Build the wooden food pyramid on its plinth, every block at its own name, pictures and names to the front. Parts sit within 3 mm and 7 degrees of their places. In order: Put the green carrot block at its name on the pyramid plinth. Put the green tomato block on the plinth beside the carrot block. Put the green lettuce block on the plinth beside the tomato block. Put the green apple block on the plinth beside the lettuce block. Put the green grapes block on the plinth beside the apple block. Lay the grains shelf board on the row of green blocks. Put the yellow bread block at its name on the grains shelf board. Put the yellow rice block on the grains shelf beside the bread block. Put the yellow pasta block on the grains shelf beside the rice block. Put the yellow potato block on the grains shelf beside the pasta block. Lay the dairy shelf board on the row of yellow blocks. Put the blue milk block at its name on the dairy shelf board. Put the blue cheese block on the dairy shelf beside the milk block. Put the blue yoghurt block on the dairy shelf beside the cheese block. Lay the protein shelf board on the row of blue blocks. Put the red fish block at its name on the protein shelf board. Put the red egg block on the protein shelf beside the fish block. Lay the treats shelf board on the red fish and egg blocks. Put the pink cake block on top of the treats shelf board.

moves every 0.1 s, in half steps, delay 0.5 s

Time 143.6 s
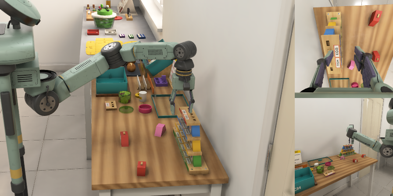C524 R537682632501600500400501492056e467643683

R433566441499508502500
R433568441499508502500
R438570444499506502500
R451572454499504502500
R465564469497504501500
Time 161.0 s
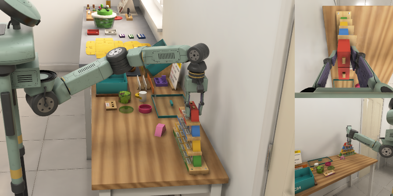C524 R552685635500600500401500488041e474646673

R494450506
R484440518500500500525
R463452546
R443474571
R433490588
R430500589
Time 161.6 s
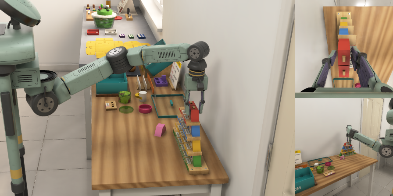C524 R552682635500600500401500488043e473645672

R427506589501498503500
R425508593
R427514589
R428522588
R430530589499498502500
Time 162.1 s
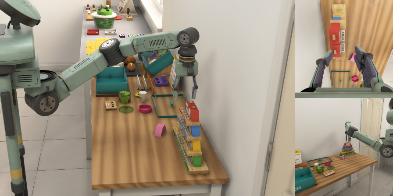C524 R541672648501600500401501488067e464639685

R432534585
R431538587
R431538587
R431536587
R433534584500498500500
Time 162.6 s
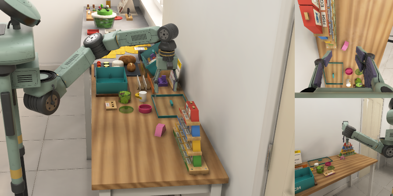C524 R522675671500600500401500487068e443640707

R432536585
R432536585e416522524
R433536584
R429538586e415508509
R430536584e417498501
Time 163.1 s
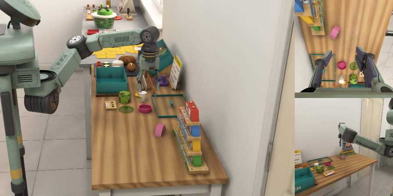C524 R504684694500600500401500486068e421647721

R434534582502498501500e426504499
R433534584
R431536587
R431536587
R433538584
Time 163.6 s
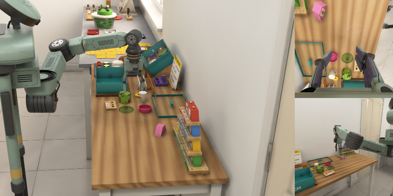C524 R486694716501600499401500485068e398653727

R441546574500498500500
R453550558
R471546536
R488534516502500501500
R497518505
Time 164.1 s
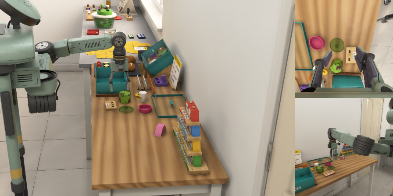C524 R468703738500600500401500484068e380658727

hold
hold
hold
R500514500
R498530499
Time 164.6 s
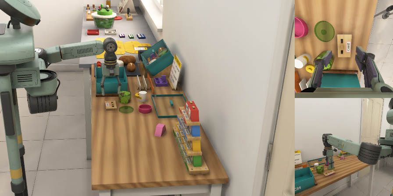C524 R457714751501600500401500484068e371665726

R498548499
R501556498
R500554500
R500544500
R500530500
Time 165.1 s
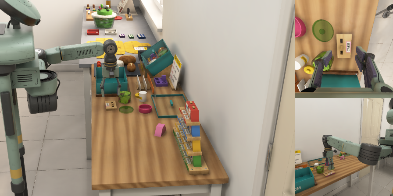C524 R457717751500600500401500484068e371666726

R500518500
R500508500
hold
R500500500
R500500500500498500460
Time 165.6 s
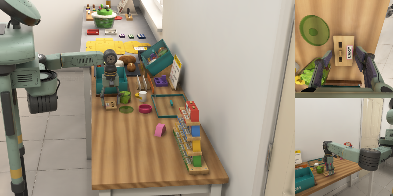C524 R457730751500600500401500484068e370672726

R500500500500500500460
R500500500500500500460
R500500500500500500460
R500500500500500500460
R500500500500500500490
R500500500500500500490
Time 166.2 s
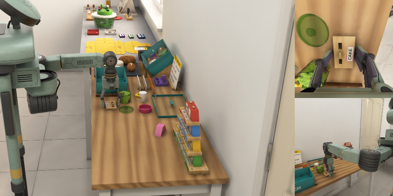C524 R457731751500600500401500483067e370673726

R500500500500500500490
hold
hold
hold
hold
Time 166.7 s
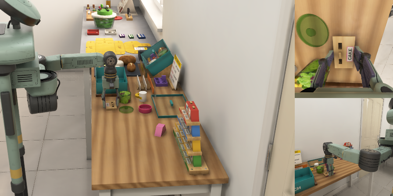C524 R457731751500600500401500483055e370673727

R500488500
R500472500
R500446500
R501424498
R509410489
R518410474
R534426451
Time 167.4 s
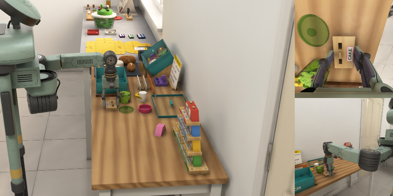C524 R457730751500600500401500483055e370673726

R550444429
R559460419
R561468415499502502500
R560472417
R562470413
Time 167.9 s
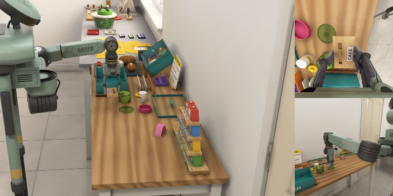C524 R460709747500600500401500483055e372663726

R562470413
R561470415
R561470415
R561470415498502499500
R561470415
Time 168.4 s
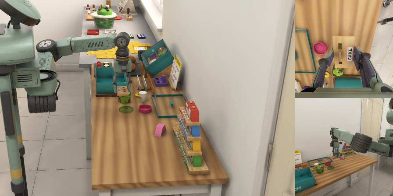C524 R475699726499600500401499484055e385655727

R561470415
R561470415
R560470412501502498500
R559470414
R560470417
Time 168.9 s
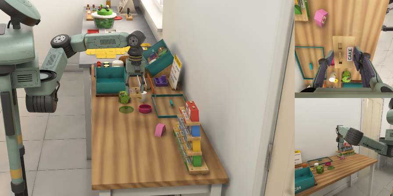C524 R491691704499600500401499485055e403648725

R561470415
R561472415
R560472417
R560470417498502499500
R562470413
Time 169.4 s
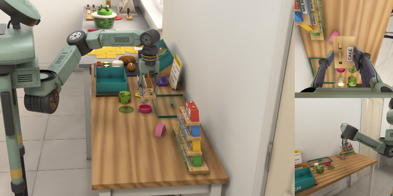C524 R507683681499600501401499486055e424641717

R561474415
R555480421
R550482429
R535488449
R524492468
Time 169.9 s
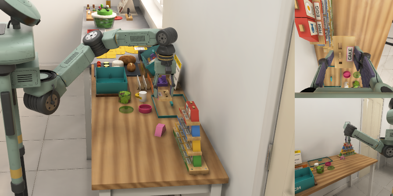C524 R523675659499600500401499487055e445636703

R510498487
hold
hold
hold
R513500501500502500500
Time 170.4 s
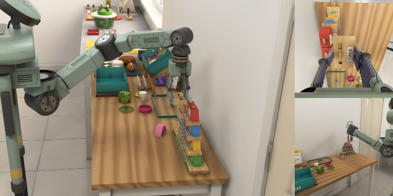C524 R536671641499600500401499487055e461635686

R528500503
R541504506
R545506506
R542508504501500498500
R533512504
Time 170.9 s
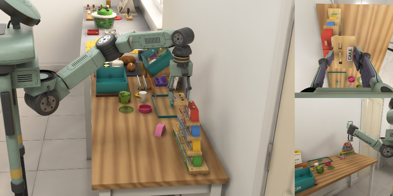C524 R537670640500600500401500487055e462635684

R517516503
R506516501
R500516500
R500514500
R500514500
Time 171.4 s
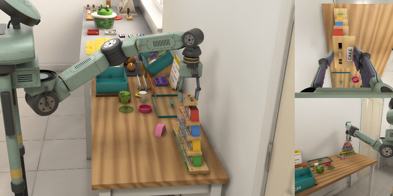C524 R547672642499600500401499488055e468638677

R500512500
R500508500
hold
hold
R500502500500500500512
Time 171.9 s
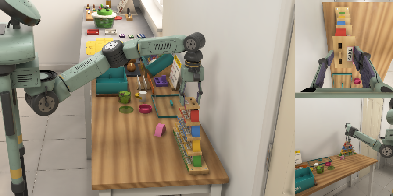C524 R549676642500600500401500488055e469640677

hold
hold
hold
hold
hold
R500492500
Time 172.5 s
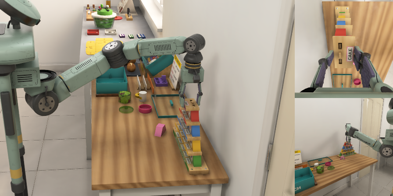C524 R549677642500600500401500487055e469640677

R500480500
R491466511500504500500
R478458533500512500500
R462464559500520500477
R448482578500528500500
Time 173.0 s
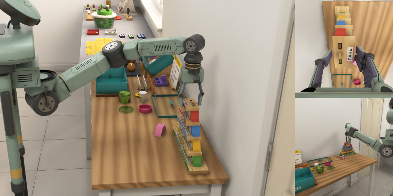C524 R549677642500600500401500487067e469640677

R438498591502532501500
R436508594501534503500e430498581
R442528584499530502500
R453556570499526502500
R462582554499520502500
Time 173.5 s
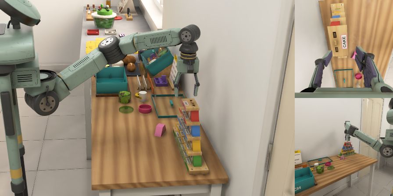C524 R543669650500600500400500498065e465637681

R469598544502516501500
R472606539502514501500
R478606533500512500500
R482606529499510502500
R488598521499508502500
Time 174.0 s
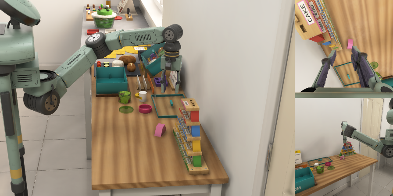C524 R528677671500600500403500525044e448638702

R491582511
R497556505
R499530502
hold
hold
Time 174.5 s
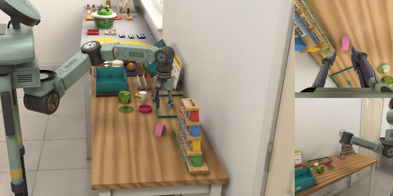C524 R522704680500600500406500535044e440652715

hold
hold
R500510500
R500524500
R500538500
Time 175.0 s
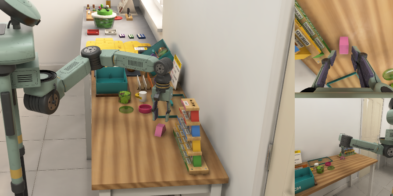C524 R521715681500600500407500536044e439658717

R500546500
R500544500
R500536500
R500524500
R500514500
R500506500
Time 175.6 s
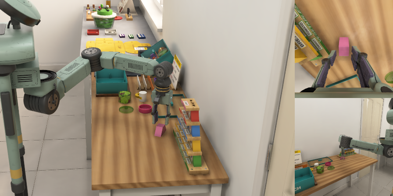C524 R521721681500600500407500536044e439660718

hold
hold
R500500500501500498460
R500500500501500498460
R499500502500500500460
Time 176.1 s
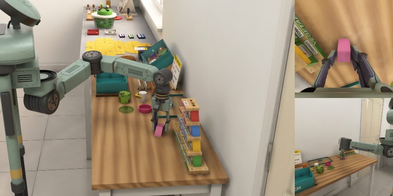C524 R521728681500600500407500536044e439664718

R500500500500500500460
R500500500
hold
hold
hold
hold
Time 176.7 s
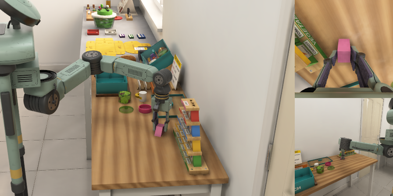C524 R521728681500600501407500536033e439664718

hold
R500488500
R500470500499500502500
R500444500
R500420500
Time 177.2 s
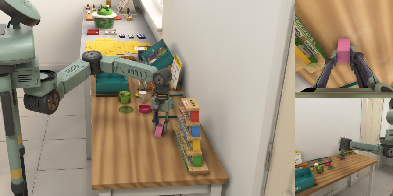C524 R521728681500600501407500536031e439664719

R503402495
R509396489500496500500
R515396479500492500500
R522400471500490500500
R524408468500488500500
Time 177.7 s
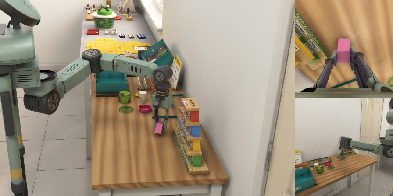C524 R521722681500600500407500536031e439661718

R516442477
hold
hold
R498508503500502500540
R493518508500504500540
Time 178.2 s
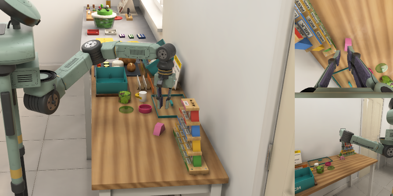C524 R524695678500600500405500532015e442649712

R488538516500506500540
R486554524500508500540
R481572531500512500535
R479580531500514500500
R482578526500510500500
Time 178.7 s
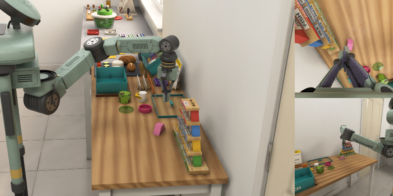C524 R526688675500600500404500529000e444645709

R487568518500508500500
R493548508
R495532504
R500512500
hold
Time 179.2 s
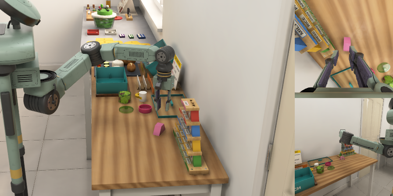C524 R522704681500600500407500537035e439653716

hold
hold
R500510500
R500524500
R499540502
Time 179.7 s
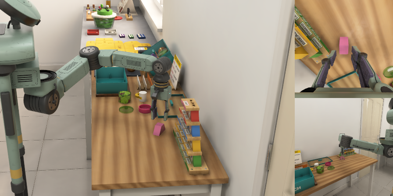C524 R520715683500600500409500541044e437659718

R499544502
R500542500
R500536500
R501524498
R500514500498502499500
R500506500
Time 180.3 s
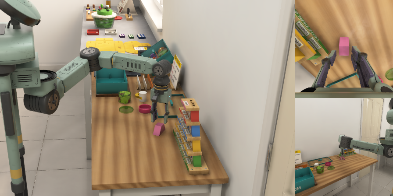C524 R520720684500600500409500541044e437661719

R500502500500500500500
hold
R500500500500500500460
R499500502500500500460
R500500500500500500460
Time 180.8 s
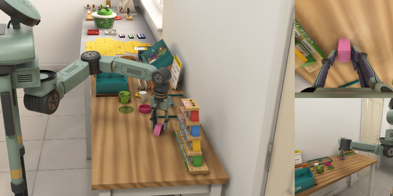C524 R520728684500600500409500541044e437665720

R500500500500500500460
hold
hold
hold
hold
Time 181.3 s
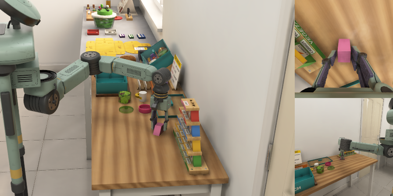C524 R520728684500600500409500541040e437665720

hold
hold
R500488500
R500470500
R500442500
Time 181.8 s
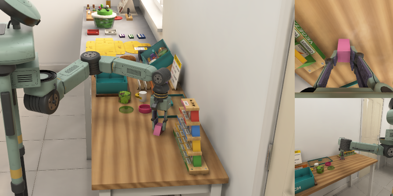C524 R520728684500600500409500541031e437665720

R501420498
R503400495502498501500
R510394487501494503500
R519394476499490502500
R525402466500488500500
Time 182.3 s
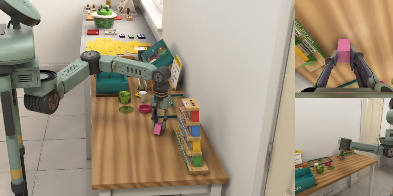C524 R520725684500600500409500541031e437664720

R529402459500486500500
R531404456500484500500
R533406457500484500500
R535408453501482498500
R541418443501478498500
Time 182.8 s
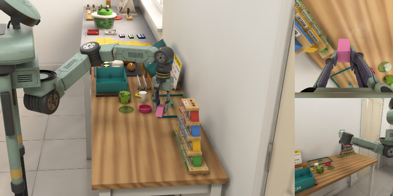C524 R522700681499600500407500537031e439652715

R550434432500474500500
R558458423500472500500
R562478416501470498500
R557488420501470498500
R552492429501472498500
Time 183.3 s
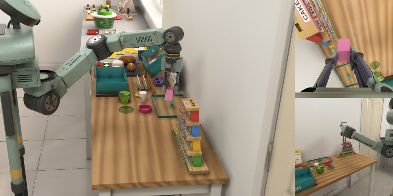C524 R531675670499600500403500524031e450639701

R540496449501480498500
R526500469501488498500
R513500487
hold
hold
